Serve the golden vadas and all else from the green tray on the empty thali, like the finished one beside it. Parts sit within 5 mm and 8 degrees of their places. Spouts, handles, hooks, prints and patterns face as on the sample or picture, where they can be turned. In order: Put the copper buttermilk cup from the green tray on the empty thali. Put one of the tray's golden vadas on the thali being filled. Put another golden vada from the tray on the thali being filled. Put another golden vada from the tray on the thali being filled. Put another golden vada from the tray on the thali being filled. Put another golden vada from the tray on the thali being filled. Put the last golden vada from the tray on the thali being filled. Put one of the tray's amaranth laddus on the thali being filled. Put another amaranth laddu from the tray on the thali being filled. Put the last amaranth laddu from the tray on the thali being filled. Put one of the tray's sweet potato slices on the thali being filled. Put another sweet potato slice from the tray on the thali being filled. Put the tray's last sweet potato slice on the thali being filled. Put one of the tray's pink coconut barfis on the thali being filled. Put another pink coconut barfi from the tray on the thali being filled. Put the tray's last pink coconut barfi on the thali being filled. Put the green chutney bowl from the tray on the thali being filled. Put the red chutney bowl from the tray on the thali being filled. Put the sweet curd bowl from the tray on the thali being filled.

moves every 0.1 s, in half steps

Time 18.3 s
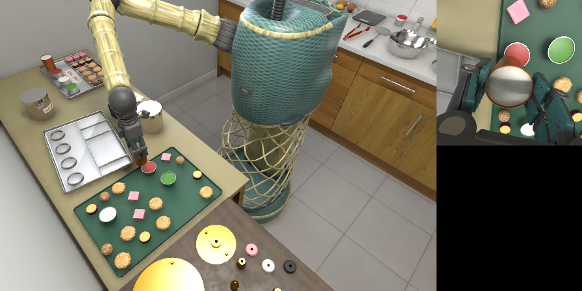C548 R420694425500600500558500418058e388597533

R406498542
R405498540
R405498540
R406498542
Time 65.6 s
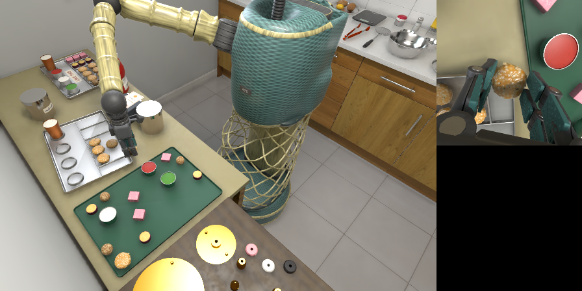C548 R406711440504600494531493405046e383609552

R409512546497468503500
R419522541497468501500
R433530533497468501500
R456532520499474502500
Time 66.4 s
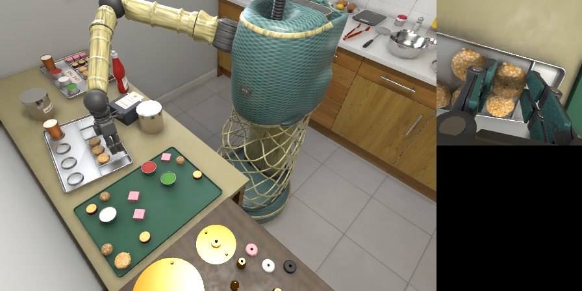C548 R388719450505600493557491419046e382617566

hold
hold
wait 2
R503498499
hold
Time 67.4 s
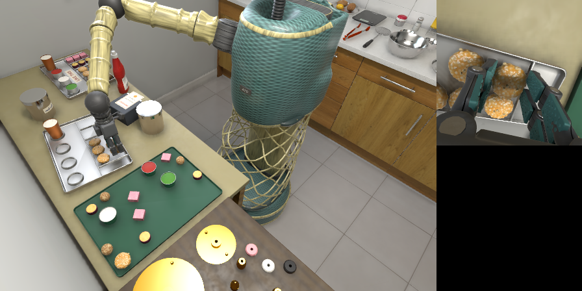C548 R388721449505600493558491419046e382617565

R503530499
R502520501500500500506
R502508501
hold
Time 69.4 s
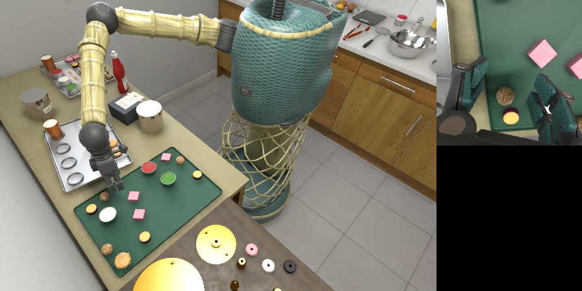C548 R404712397503600496542495410068e388611513

R529500402500510500500
R529500402499510502500
R527498401501510503500
R529500402501510503500
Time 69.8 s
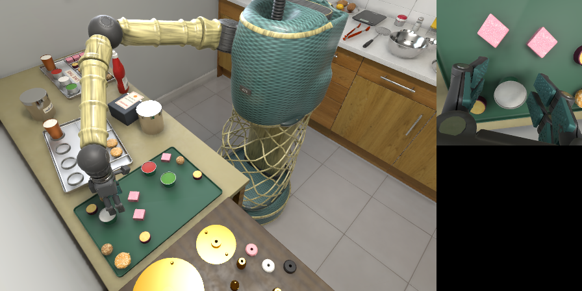C548 R409712378502600497536497407068e396613492

R529500402499510502500
R527500401499510502500
R527500403501510503500
R529502402501510503500
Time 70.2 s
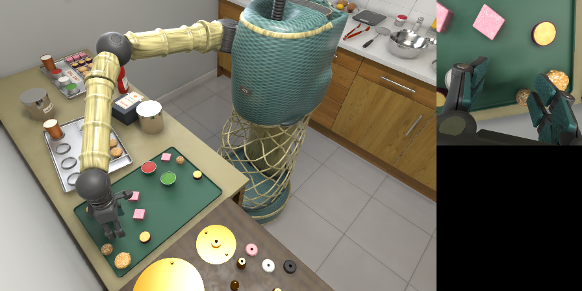C548 R416712353501600499528499404068e408618471

R528506404501508503500
R524508411499508502500
R522512423499510502500
R513516445499508502500
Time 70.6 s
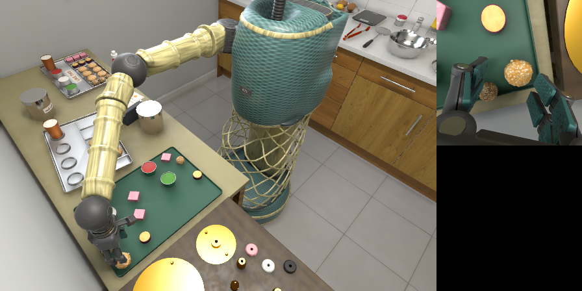C548 R422715335501600500521500402068e423627453

R508518467499506502500
R501512485
hold
R497498501499500502500
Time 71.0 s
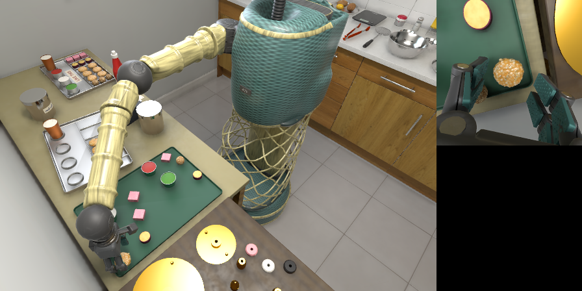C548 R423717332500600500519500402068e428631449

R499498502
R500504500
R500524500
R502542501
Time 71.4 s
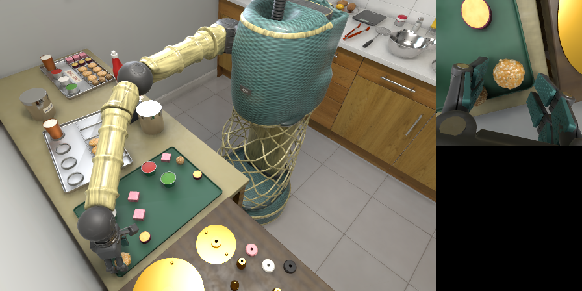C548 R423719332500600500519500402068e428632449

R499538502
R499524502
R499508502
hold
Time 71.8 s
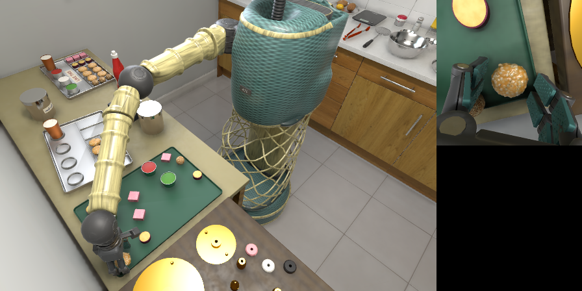C548 R422725332500600500519500402068e428635448

R500500500500500500477
R503500499
hold
hold
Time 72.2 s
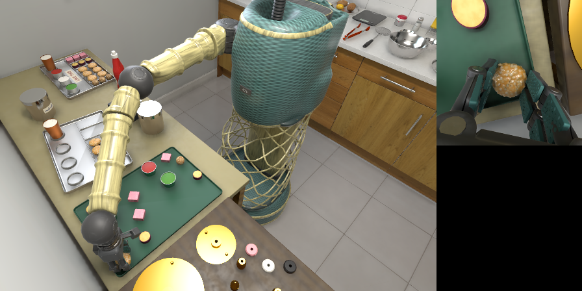C548 R423725332500600500519500402045e428635448

hold
hold
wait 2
R499500502
hold
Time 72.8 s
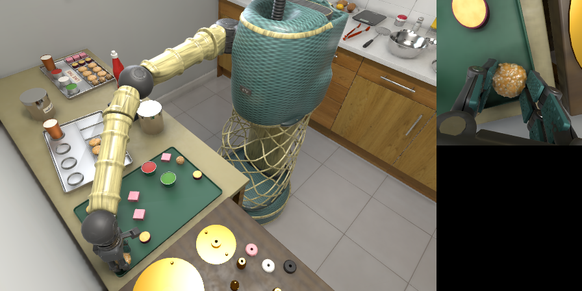C548 R423725332500600500519500402045e428635448

hold
hold
R500480500
R499456502
R497424509499498502500
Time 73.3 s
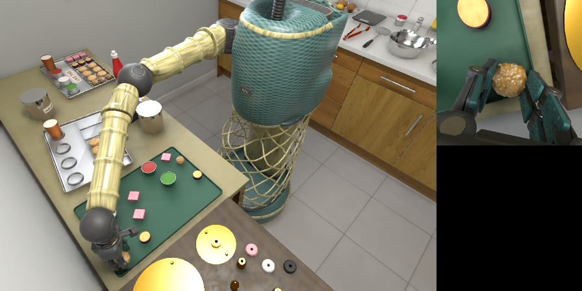C548 R422720332500600500519500402045e427633449

R494408523502494501500e482430527
R482416549502494501500e461426550
R473440575502494501500
R463470595503492499500
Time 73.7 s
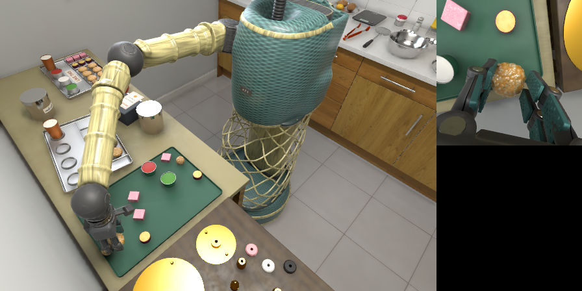C548 R420705340498600500523501403045e419618460

R460490605503492499500
R461500607503492499500
R462500605502492501500
R462500605502492501500
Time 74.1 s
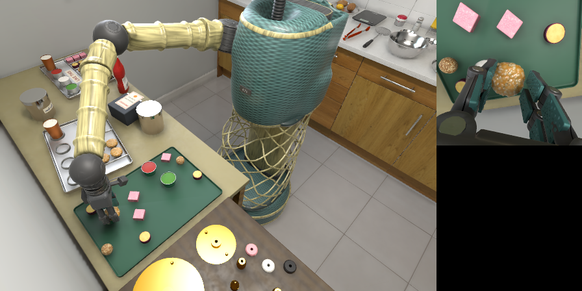C548 R410702365498600501529502404045e404610480

R461500607503492499500
R460502609504492499500
R461502607504492499500e462482593
R461500607503492499500e465482596
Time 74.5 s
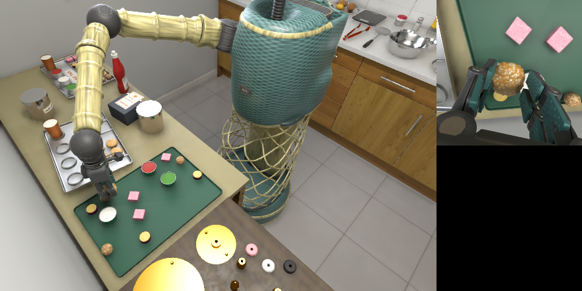C548 R402702388497600502535503406045e394606501

R461500607502492501500e469486597
R462502605504492501500e472496596
R462502603504492499500e476498596
R462500605503492499500
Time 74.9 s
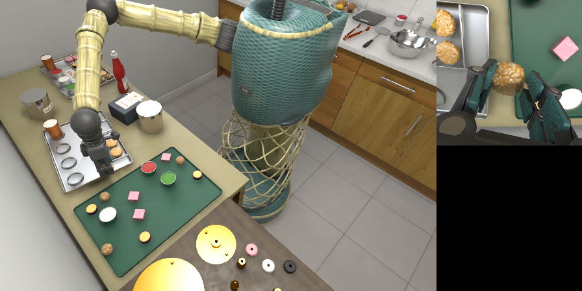C548 R393703412497600503541504409045e387604523

R462498605502492501500
R461500607504492501500
R462500603504494499500
R462502603504494499500
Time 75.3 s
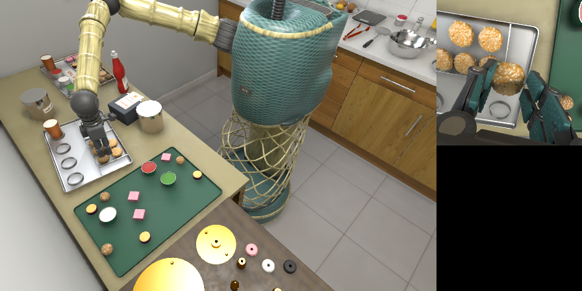C548 R385702435496600504546505411045e384605546

R464500606502492501500
R461500607502492501500
R462502605504492501500
R464516600504492499500
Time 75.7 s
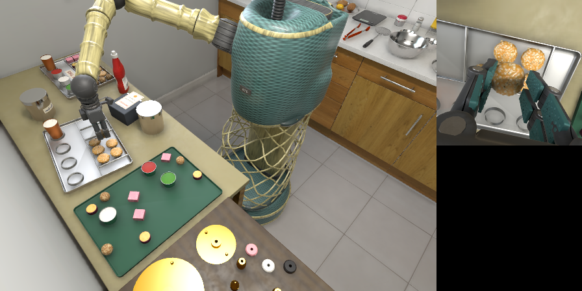C548 R376703458495600505551506414045e385608570

R467530590504492499500
R476552566504494501500
R486564538502494501500
R496558518502494501500e496526505
